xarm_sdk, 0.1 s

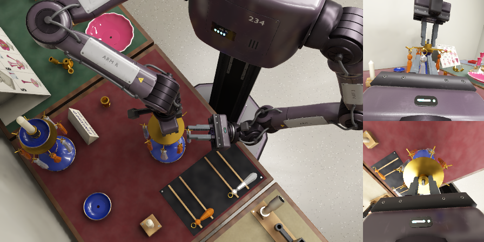R 322 -104 231, 0 0 -100, -74 -67 0, 25. L 295 -32 183, 50 -81 30, -85 -52 0, 17. Base. Camera 656 92 1387, -30 -13 -95, -44 90 2
right.set_servo_cartesian([322.1, -104.2, 231.4, -180.0, -0.3, -47.6])
right.set_gripper_position(197)
left.set_servo_cartesian([294.8, -31.5, 183.1, 0.2, -72.5, 121.3])
left.set_gripper_position(134)
base.move(0.0, 0.0, 0.0)

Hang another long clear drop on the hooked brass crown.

right.set_servo_cartesian([321.4, -104.0, 231.8, -180.0, -0.3, -47.5])
right.set_gripper_position(0)
left.set_servo_cartesian([294.7, -34.1, 180.3, -0.3, -72.2, 121.8])
left.set_gripper_position(281)
